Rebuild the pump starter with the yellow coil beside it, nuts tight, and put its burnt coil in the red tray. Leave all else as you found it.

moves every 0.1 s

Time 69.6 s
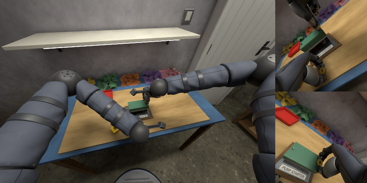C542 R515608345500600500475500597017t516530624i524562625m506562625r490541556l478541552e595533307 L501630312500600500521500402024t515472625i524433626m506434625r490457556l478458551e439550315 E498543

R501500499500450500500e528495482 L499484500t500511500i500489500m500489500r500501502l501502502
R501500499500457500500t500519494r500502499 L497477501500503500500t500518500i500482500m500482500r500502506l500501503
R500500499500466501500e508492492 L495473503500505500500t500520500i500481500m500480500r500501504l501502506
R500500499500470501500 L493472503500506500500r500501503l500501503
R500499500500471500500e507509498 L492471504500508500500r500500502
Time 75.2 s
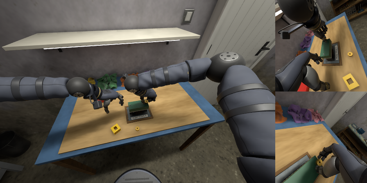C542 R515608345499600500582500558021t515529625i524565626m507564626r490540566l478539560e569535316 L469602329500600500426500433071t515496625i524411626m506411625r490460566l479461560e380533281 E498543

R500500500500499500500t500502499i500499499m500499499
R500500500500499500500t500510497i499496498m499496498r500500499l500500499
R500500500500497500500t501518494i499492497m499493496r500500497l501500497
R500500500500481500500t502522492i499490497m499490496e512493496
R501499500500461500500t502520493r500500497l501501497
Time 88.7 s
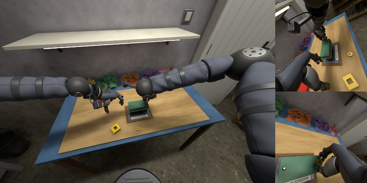C542 R515608345500600500529500596017t515531625i524563625m506563625r490540562l479540556e580531313 L469602329500600500426500433071t515496625i524411626m506411625r490460566l479461560e380533281 E498543

R500500501500441500500l500500498e552497479
R500500500500443501500r500500497l500500498
R500499500501450501500e535501481
R500500500500457501500r500501497l500501498e522495485
R500500500500461500500e512490489
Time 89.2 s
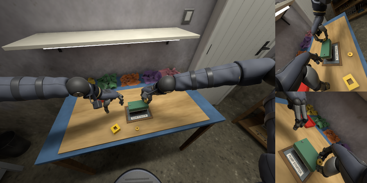C542 R515608345500600500440500580017t515531624i524563625m506563625r490541558l478541553e600529303 L469602329500600500426500433071t515496625i524411626m506411625r490460566l479461560e380533281 E498543

R499500500500466500500
R499500500500470500500r500501499l500501498
R499499500501471501500e510520500
R499499500501471501500
R500499500500469500500r500501499
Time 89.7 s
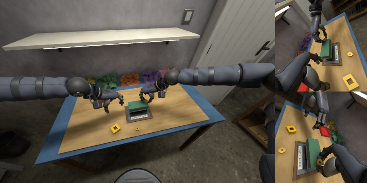C542 R515608345500600500409499541017t515531625i524563625m506563625r490542557l478542551e604534301 L469602329500600500426500433071t515496625i524411626m506411625r490460566l479461560e380533281 E498543

R499500500500466500500
R499500499500465500500
R499500499500460500500
R499500499500450500500e472521519
R499500499500443500500
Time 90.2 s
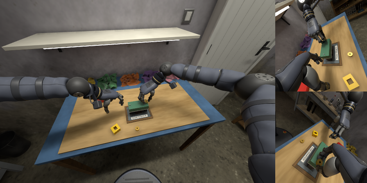C542 R515608345500600500405500470017t515531625i524563625m506563625r490542556l478542551e598549308 L469602329500600500426500433071t515496625i524411626m506411625r490460566l479461560e380533281 E498543

R499500499500440500500e451508523
R499499499501440500500
R499500498501441499500e446501517
R500499498500452499500
R500499499500474499500
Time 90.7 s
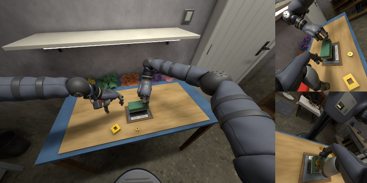C542 R515608345498600500482499402017t515531625i524563625m506562625r490542556l478542551e574552317 L469602329500600499426500433071t515496625i524411626m506411625r490460566l479461560e381533281 E498543

hold
hold
hold
Rt500513496i499494498m500496498
R500499498501504499500t500501500i500499500m500499500
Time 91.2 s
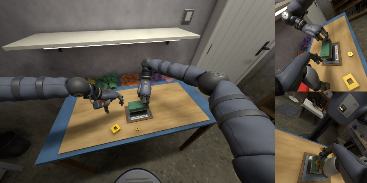C542 R515608345499600500484499401018t515530625i524563625m506563625r490542556l478542551e571552318 L469602329500600500426500433071t515496625i524411626m506411625r490460566l479461560e380533281 E498543

R500499499501520499500t500499500i500501500m500501500e517496496
R501500499501538499500t500498500i500503500m500503500
R501500499500551499500t500498500i500504500m500505500
R502501500500558500500t501496499i500504500m500505500r500499502l500499501e553498481
R501500500500561501500i500503500r500499504l500499503e554489476
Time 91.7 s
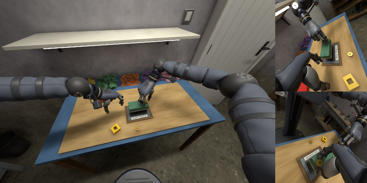C542 R515608345500600500417501444028t515525625i524567625m506568625r490542557l478541551e589551312 L469602329500600500426500433071t515496625i524411626m506411625r490460566l479461560e380533281 E498543

R501499500500560501500t500499500l501498506
R500499500500552501500m500501501r500499506l500500504
R500500500501544501500l500500502e522476483
R500500500501539500500t500501500r500499505l500500502e510463487
R500499500500534500500r500500502
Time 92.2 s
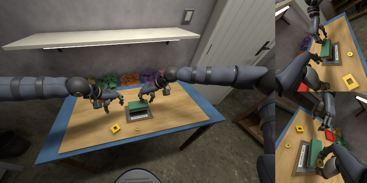C542 R515607345500600500404500527030t515524625i524568625m506569626r490540565l478540557e604539303 L469602329500600500426500433071t515496625i524411626m506411625r490460566l479461560e380533281 E498543

R499499499500530500500r500500502
R500500499500528500500l500500502e494477497
R500500499500527500500e499494499
R500500499500529500500l501499502e502505501
R500500501500533500500l501499501
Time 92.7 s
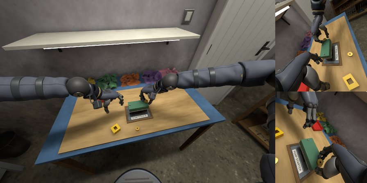C542 R515608345500600500431500572029t515525625i524568625m506569626r490540566l479539560e603531301 L469602329500600500426500433071t515496625i524411626m506411625r490460566l479461560e380533281 E498543

R500500501500536501500
R499499501500538501500
R499500500500547500500e471498517
R500500501500556500500
R499499501500560500500e449497522
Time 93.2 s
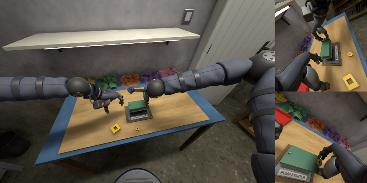C542 R515608345499600500510500599029t515525625i524568625m506569626r490540566l479539560e591532309 L469602329500600500426500433071t515496625i524411626m506411625r490460566l479461560e380533281 E498543

R499500500500560500500
R499500500500560499500e449504516
R500500499499555499500
R500500498499534499500
hold
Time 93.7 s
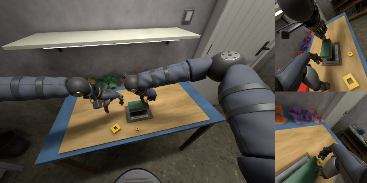C542 R515607345500600501582500557029t515525625i524568625m506569626r490540566l479539560e570534316 L469602329500600500426500433071t515496625i524411626m506411625r490460566l479461560e381533281 E498543

hold
hold
Rt500506500i500495500m500494500
hold
R500500500500499500500t500506500i500495500m500494500
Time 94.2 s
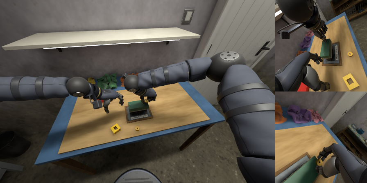C542 R515607345500600500582500558021t515529625i524565626m506564626r490540566l479539560e569534316 L469602329500600500426500433071t515496625i524411626m506411625r490460566l479461560e380533281 E498543

Rt500501500i500495500m500494500
R500500500500499500500t500506498i499497499m500497498
R500500500500495500500t501515496i499494498m500494497r500500497l500500498
R500500500500477500500t502523492i498491496m499492495
R500500501500457500500t502523492i498490497m499490496r500500497l501500497e532490491
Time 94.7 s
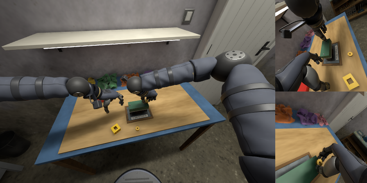C542 R515607345500600500565500576017t515531624i523563625m506562625r490540564l479539558e572534315 L469602329500600500426500433071t515496625i524411626m506411625r490460566l479461560e381533281 E498543

R500500500500446501500i499490497r500500497
R501499500500442501500l501501497e549494482
R500500501500441500500i499489497r500500497
R500500500500443500500r500500497l500500498e547501478
R500499500500450500500l500500498
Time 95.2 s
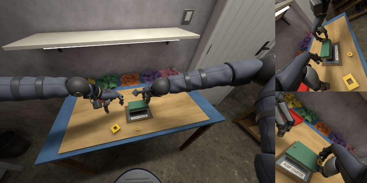C542 R515607345500600500467500594017t516531624i524563626m505562625r491540559l479540554e596532306 L469602329500600500426500433071t515496625i524411626m506411625r490460566l479461560e380533281 E498543

R499500500500457500500r499501497l500500498e521496486
R499500500500461501500e512491489
R499500499500465501500l500501498
R499500500500469501500
R499500500501471500500t502521493r500501499l500501499e506516501
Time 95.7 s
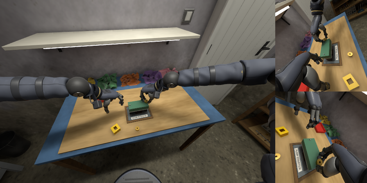C542 R515607345500600500416500554017t515531624i524563625m505562625r490541557l479541551e603530301 L469602329500600500426500433071t515496625i524411626m506411625r490460566l479461560e380533281 E498543

R499500499501471500500e510530502
R499500499500468500500
R499500499500465500500i498489496r500502499l500501500
R499500499500463500500
R499500499500457500500e481522515
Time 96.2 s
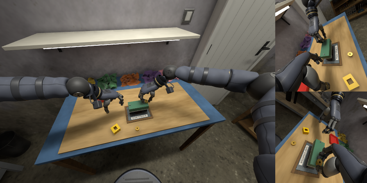C542 R515607345500600500400500495016t515531624i524563625m505562625r490543556l478542551e604545304 L469602329500600500426500433071t515496625i524411626m506411625r490460566l479461560e380533281 E498543

R499500499500448499500
R499500499500442500500e458514523
R500500499500440500500
R500500499501440500500e445503521
R500500499501441499500
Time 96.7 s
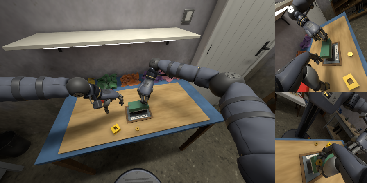C542 R515607345498600500457500410016t515531624i524562625m505562625r490543556l478542551e582552315 L469602329500600500426500433071t515496625i524411626m506411625r490460566l479461560e380532281 E498543

R500499499500456499500
R500499499500479499500
hold
hold
Rm500493497
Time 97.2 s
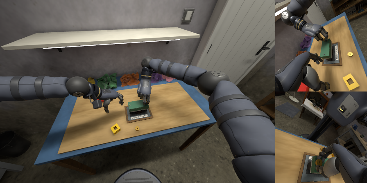C542 R515607345498600500485499401016t515530625i524562625m505561625r490543556l478542551e571552318 L469601329500600500426500433071t515496625i524411626m506411625r490460566l479461560e380532281 E498543

R500500499501501499500t500511497i499495498m500496498
R501500499501505499500t500499500i500501500m500501500
R501500499501520499500t500498500i500502500m500502500e516495497
R501500499500538499500t500498500i500503500m500503500
R501500500500551499500t501498500i500504500m500504500
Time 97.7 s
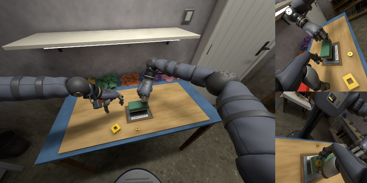C542 R515607345500600500449500414023t515526625i524565625m505564625r490543556l478542551e579552316 L469602329500600500426500433071t515496625i524411626m506411625r490460566l479461560e381533281 E498543

R502500500500558500500t501497499i500504500m500505500r500498502l500499502e552497482
R502499500501561500500r500499504l500499503
R501499500501560500500i499502500m501503500r500497504l501498505e546485476
R500500500500553501500t499500500r500499505l501499503
R499499500501545501500r500500504l500500502e522474483
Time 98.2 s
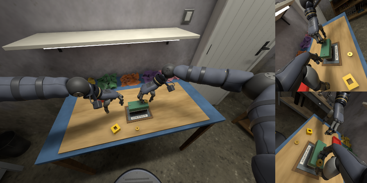C542 R515607345500600500400500500030t515524624i524569625m506569625r490540562l478540556e602547306 L469602329500600500426500433071t515496625i524411626m506411625r490460566l479461560e380533281 E498543

R500499500501540501500r500500504l500500502e511466487
R500499500501535501500t500501500r500500502
R500500499500531501500r500500502l500500502
R500500499500529500500r500500502e496480497
R500500500500528500500l500500501
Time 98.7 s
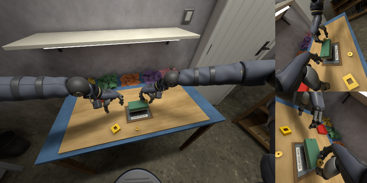C542 R515607345500600500418500557029t515525624i524569625m506569625r490541566l478540558e604531301 L469602329500600500426500433071t515496625i524411626m506411625r490460566l479461560e380532281 E498543

R500500500499530500500l501499501
R500499500499533500500l501499501
R499499501501535500500
R499499501501538500500
R499500501500547501500e471500517
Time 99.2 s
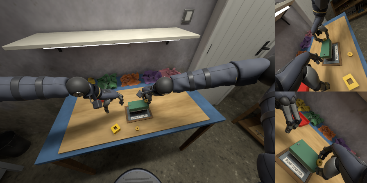C542 R515607345500600500461500592029t515525624i524569625m506569625r490540566l479539559e598530304 L469602329500600500426500433071t515496625i524411626m506411625r490460566l479461560e380532281 E498543

R500500501500556501500
R499500500500560500500e448498522
R499500499499561500500
R499500500499561499500e449506516
R500501499499553499500
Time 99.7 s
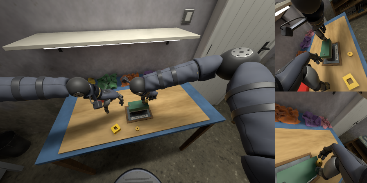C542 R515607345499600501571500571029t515525624i524569625m506569625r490540566l479539559e574531314 L469602329500600500426500433071t515496625i524411626m506411625r490460566l479461560e380533281 E498543

R500500499499531499500
hold
hold
hold
Rt500504500i500496500m500496500
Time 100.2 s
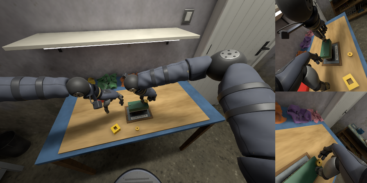C542 R515607345500600500582500557029t515525624i524569625m506569625r490540566l479539559e568533316 L469602329500600500426500433071t515496625i524411626m506411625r490460566l479461560e380533281 E498543

hold
R500500500500499500500t500504500i500496500m500496500
Rt500504500i500496500m500496500
R500500500500499501500t500499500i500496500m500496500
R500500500500495500500i500498500m500495500
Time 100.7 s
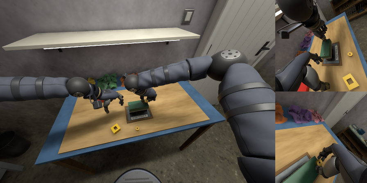C542 R515607345500600500581500558021t515528625i524564625m506564625r490540566l479539559e569533316 L469602329500600500426500433071t515496625i524411626m506411625r490460566l479461560e380533281 E498543

R500500500500477500500t500506498m500499499e515494496
R500500500500457500500t501514496i499495498m500495497r500500497l500500498
R500500499500446500500t502519494i499492497m500493496e543491487
R501500499501442501500t501515496i499494498m500493497r500500497l501500497
R501499500500441501500t501516496i499493498m500492497r500500497e551499479
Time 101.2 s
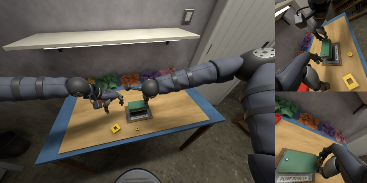C542 R515608345500600500518500598018t516530624i524562625m506563625r490540563l479539557e586530311 L469602329500600500426500433071t515496625i524411626m506411625r490460566l479461560e380533281 E498543

R500499500500443500500t500517495i498492498m499491497l501501498
R500499500501450500500t500519494i498491497m499490496r500500497l500500498e535501481
R500500500500457501500r500500497l500500498e522495485
R501500500500462501500l500500498e511491489
R501500500500466501500r500501497l500501498
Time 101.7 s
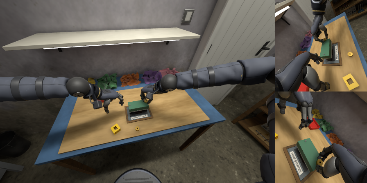C542 R515607345500600500435500576017t516531624i523563625m505563625r491540559l479540554e601528302 L469602329500600500426500433071t515496625i524411626m506411625r490460566l479461560e380533281 E498543

R500499501500469500500
R500499501500471500500e508519501
R500500500501471500500r499501499l500501499
R500500500501468501500
R500500500500465500500
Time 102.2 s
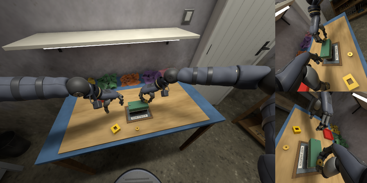C542 R515607345500600500403499523017t516531624i523562625m505562625r490542557l478541552e605538302 L469602329500600500426500433071t515496625i524411626m506411625r490460566l479461560e380533281 E498543

R500499500500463500500t499519493m500491496r500501499l500501499
R500500500500457500500
R500500500500448500500e468519521
R499500500500442500500
R499500500501440500500e449508524
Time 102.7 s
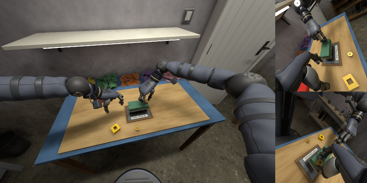C542 R515607345499600500422499437017t515531624i523562625m505563625r490543556l478542551e593550311 L469601329500600500426500433071t515496625i524411626m506411625r490460566l479461560e380532281 E498543

R499499500501440500500
R499499499501441499500e445499517
R499499499500456499500
R499499499500479498500
hold
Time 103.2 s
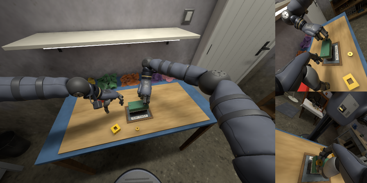C542 R515607345499600500484499401017t515530624i523562625m506562625r490543556l478542551e572551317 L469602329500600499426500433071t515496625i524411626m506411625r490460566l479461560e380533281 E498543

hold
Rt500518495m500492497
Rt500509498i500496499m500496499
R499499499501504500500t500500499i500501500m500501500
R499500499501520500500t500499500i500502500m500502500
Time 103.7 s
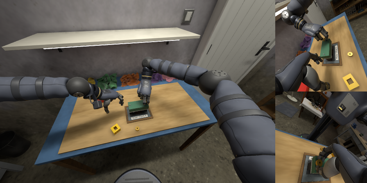C542 R515607345499600500482500402019t515529624i524562625m506563625r490543556l478542551e572551318 L469602329500600500426500433071t515496625i524411626m506411625r490460566l479461560e380533281 E498543

R500500500501538499500t500498500i500503500m500503500e533500492
R501500500500551499500t500498500i500503500m500504500
R501500500500558500500e551495482
R501500500500561500500
R501499500500560500500i500501500m500501500r500498502l500499501e547485475
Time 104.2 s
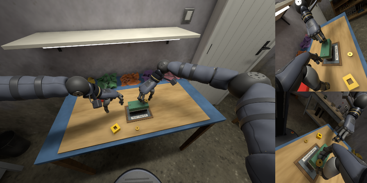C542 R515606345501600500407501464026t515526624i524566625m506567625r490542556l478542551e594549310 L469601329500600500426500433071t515496625i524411626m506411625r490460566l479461560e380532281 E498543

R500499499500552501500t500499500i500502500m500501500r500498506l501498505
R500500499501545501500m501501500r500500505l500499503e522474483
R500501500501540500500m501501500r500500503l501498505e510464487
R500499500501535500500r500500502l500500503
R500499499500530501500r500500502
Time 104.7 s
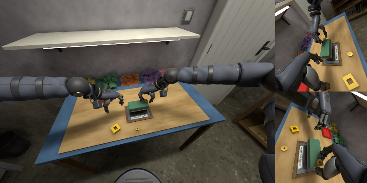C542 R515607345500600501408500539028t515525624i524568625m507568625r490541562l478540557e604534302 L469602329500600500426500433071t515496625i524411626m506411625r490460566l479461560e380532281 E498543

R500499499500528501500r500500502l500500502e495480497
R500500499499528500500r500500502e499496500
R500501500499531500500r500500502
R500500501500534500500r500500502
R499499501501535500500l501499501
